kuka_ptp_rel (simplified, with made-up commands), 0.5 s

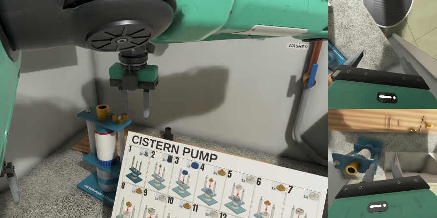R joints 55 76 -73 128 73 -81 -96, 412 -360 1068, 1 0 -100, -53 -85 0, 46. L joints 13 10 -54 116 18 -115 61, 347 3 942, 0 0 -100, 0 100 0, 110. Torso joints 835. Base. Camera -203 -198 1402, 83 -32 -46, -36 -93 0

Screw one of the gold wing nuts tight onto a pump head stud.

R: PTP_REL {A1 0.64, A2 -0.60, A3 0.71, A4 1.64, A5 0.58, A6 -1.70, A7 1.88}
R: GRIP(45.5)
L: PTP_REL {A1 0.02, A2 0.04, A3 0.09, A4 -0.05, A5 0.09, A6 0.06, A7 -0.08}
